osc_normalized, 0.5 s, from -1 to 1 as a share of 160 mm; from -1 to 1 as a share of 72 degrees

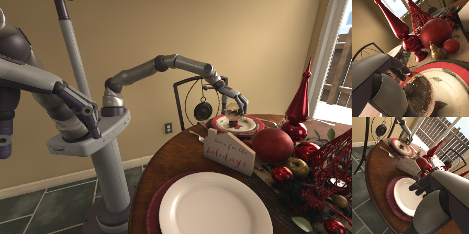R 397 -586 308, 0 -1 -100, 71 71 -1, 106, tips 16 -12 136, 28 115 137, 5 116 138, -18 116 134. L 781 88 97, 21 -13 -97, -81 54 -24, 96, tips 17 6 137, 27 -105 138, 6 -107 138, -16 -101 134. Camera 661 -787 439, -20 90 -39, 98 20 -6

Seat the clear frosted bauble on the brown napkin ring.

[0.000, 0.000, 0.000, 0.000, 0.000, 0.000, -1.00, 0.000, 0.000, 0.000, 0.000, 0.000, 0.000, 0.000, 0.000, 0.000, 0.000, 0.000, 0.000, 0.000, 0.000, 0.000, 0.000, 0.000, 0.000, -0.52, 0.000, 0.000, 0.000, 0.000, 0.000, 0.000, 0.000, 0.000, 0.000, 0.000, 0.000, 0.000]
